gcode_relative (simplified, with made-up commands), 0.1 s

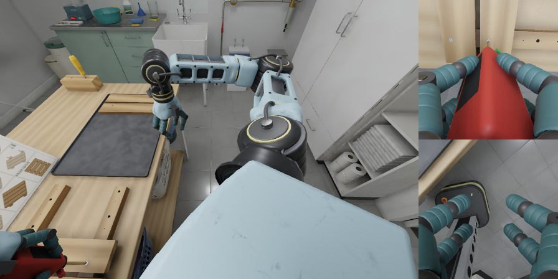R 386 -321 151, 0 1 -100, -20 -98 -1, 35, tips 19 -26 131, 19 26 131, -19 26 131, -19 -26 131. L 357 98 189, 0 -1 -100, 50 -87 0, 15, tips 22 15 128, 19 -16 130, -19 -15 128, -19 18 130. Base. Head -60 52. Camera 86 -68 554, 31 -54 -78, -86 -50 0

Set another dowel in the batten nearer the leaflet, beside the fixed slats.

T2 G91 G1 X0.4 Y0.2 Z8.0 A0.0 B0.0 C0.0 S0.5
